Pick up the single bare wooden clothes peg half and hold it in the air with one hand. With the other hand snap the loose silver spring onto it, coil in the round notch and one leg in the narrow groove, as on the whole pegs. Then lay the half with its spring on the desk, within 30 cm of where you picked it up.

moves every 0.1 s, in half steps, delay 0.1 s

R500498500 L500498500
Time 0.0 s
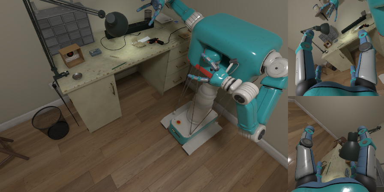C550 R505586483433529432432512572126t500427623i572500623m500572623r428500623e553604582 L569612395439507579578487562126t500573623i573500623m500427623r427500623e639671345

Ri502500499r498500499
Ri509500496r491500496
Ri512500494r488500494
R503498501i520500488r480500488
hold
Ri513500491r487500491
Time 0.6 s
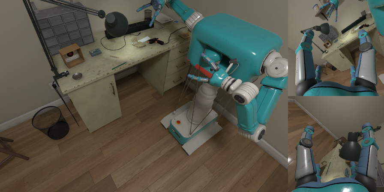C550 R505586483433529432432512572126t500427623i587500616m500572623r413500616e553604582 L569612395439507579578487562126t500573623i573500623m500427623r427500623e639671345

hold
hold
hold
Ri502500498r498500498 Li502500499r498500499
Li508500496r492500496
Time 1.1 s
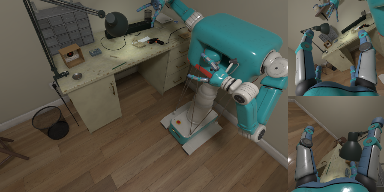C550 R505586483433529432432512572126t500427623i595500610m500572623r405500610e553604582 L569612395439507579578487562126t500573623i573500623m500427623r427500623e639671345

Li514500492r486500492
Li519500488r481500488
Ri503500497r497500497 Li516500489r484500489
Li511500492r489500492
Li507500495r493500495
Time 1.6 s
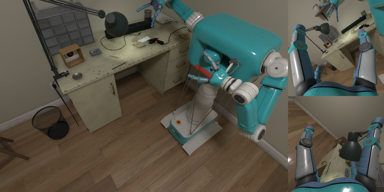C550 R505586483433529432432512572126t500427623i594500610m500572623r406500610e553604582 L569612395439507579578487562126t500573623i590500613m500427623r410500613e639671345

hold
Rt500501500i502500498m500499500r498500498
R503496497493496494500t500509500m500491500
R507496491484490487500t500512500m500488500
R505496492484492487500t500511500m500489500
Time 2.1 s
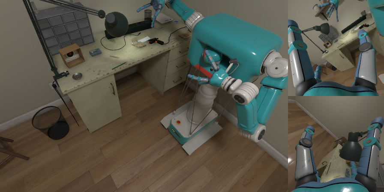C550 R505586482434529430431515571126t500430623i594500610m500570624r406500610e553604582 L569612395439507579578487562126t500573623i597500608m500427623r403500608e639671345

R503496497t500509499m500490499
Rt500507500m500490500
R502498499500498500500t500505500m500489500
Rt500505500m500488500
Rt500506500m500489499
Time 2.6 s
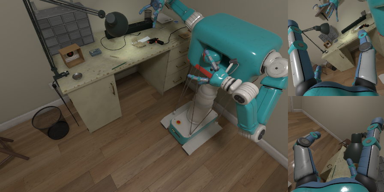C550 R506586481439528426430524567095t500445623i594500610m500553623r406500610e553606582 L569612395439507579578487562126t500573623i597500608m500427623r403500608e639671345

R501496502t500507500m500489495
Rt500508500m500488491
Rt500508499m500487489
Rt500508498m500488492
R502498499497500497500t500508495m500489496
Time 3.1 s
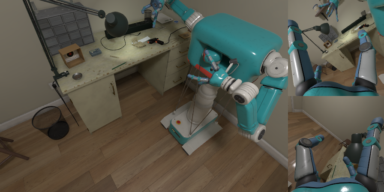C550 R506586481439528426429524567063t500456623i594500610m500533614r406500610e553606582 L569612395439507579578487562126t500573623i597500608m500427623r403500608e639671345

R506500493493496492500t500510492m500489498
R510500488486492484500t500511490m500494499
R511498483478488476500t500511492m500494499e504500500
R514494480469486469500t500509496m500495500e510500505
R514488480460484459500t500507499e510504503
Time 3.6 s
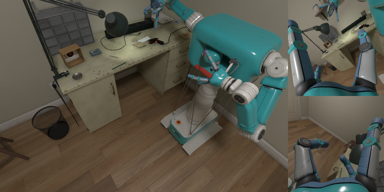C550 R508586478449525418430543557037t500471612i594500610m500521611r406500610e554606583 L569612395439507579578487562126t500573623i597500608m500427623r403500608e639671345

R508478482450484452500t500505500e508508504
R500468489443486444500t500505500e508510505
R487456500435490439500t500503499i502500498m500498499r498500498e507510502
R469450516429494435500t500508495i500500499m500489493r500500499e511512507 L503498501
R446450533424500432500t500501499i502500498m500498499r498500498e510512505
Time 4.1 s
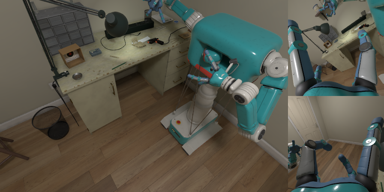C550 R509579474465501406455588517026t500479611i594500610m500518611r406500610e556608583 L569612395439507579578487562126t500573623i597500608m500427623r403500608e639671345

R422456554418510428500t500506497i501500499m500490495r499500499
R401470577415518427500t500500503m500506504
R387492597416524429500t500500502m500505503e515510505
R379520613421532429500e515512507
R382548626423540430500i503500497r497500497
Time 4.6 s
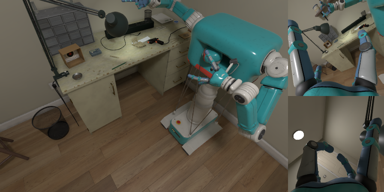C550 R482570496438460433518576438019t500483611i593500612m500515610r407500612e560612585 L569612395439507579577487562126t500573623i597500608m500427623r403500608e639671345

R395574632429544435500
R412598632437546438500m500501500
R433610629444548442500
R454614619451548448500i505500495r495500495
R476608603460544455500
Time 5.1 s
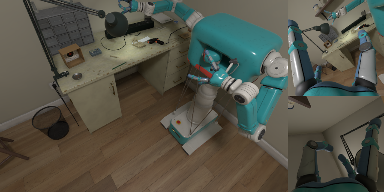C550 R457596533402483489509512401022t500482611i592500612m500517611r408500612e563614586 L569612395438507579577487562126t500573623i597500608m500427623r403500608e639671345

R489598587469538462500
R501580568476530470500i503500497r497500497
R505558547483524476500i503500497r497500497
R505536530490516484500
R502514512
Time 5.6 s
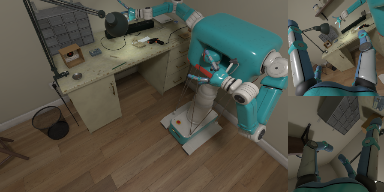C550 R455620553403513519479489403022t500482611i593500612m500518611r407500612e565615587 L569612395439507579578487562126t500573623i597500608m500427623r403500608e639671345

R501502504
hold
hold
hold
R502496499
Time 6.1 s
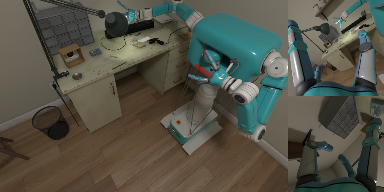C550 R455621554403515520478488403022t500482611i593500612m500518611r407500612e565615587 L569612395439507579578487562126t500573623i597500608m500427623r403500608e639671345

R502494499
hold
hold
R500496504500502500500
R497500531494512500500e499524498
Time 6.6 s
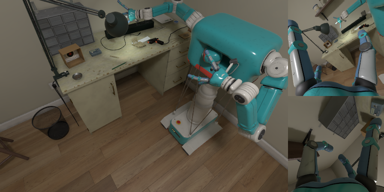C550 R456621554403515520478488403022t500482611i593500612m500518611r407500612e565615587 L569612395439507579578487562126t500573623i597500608m500427623r403500608e639671345

R492510558486524497500e497538497
R483534576477534489500
R476558575472538481500
R470580547468532471500
R467594510467522463500
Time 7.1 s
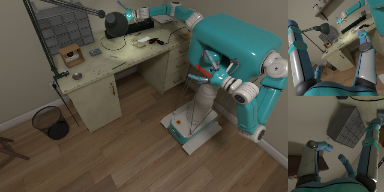C550 R452629569412527539455476414022t500482611i593500612m500518611r407500612e561620585 L569612395439507579578487562126t500573623i597500608m500427623r403500608e638671344

R464594471470510458500
R463584445473498457500
R467566429479490461500
R473554420484484461500
R477542421487482464500
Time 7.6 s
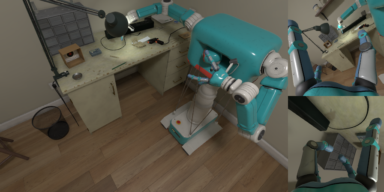C550 R443654560432566532440475424022t500482611i593500612m500518611r407500612e543613577 L569612395438507579577487562126t500573623i597500608m500427623r403500608e638671344

R483532430488482468500e450502463
R487530430489480470500e455552465 Le508496504
R491536418491474465500e446572452
R494544408493466458500
R501546416493466458500
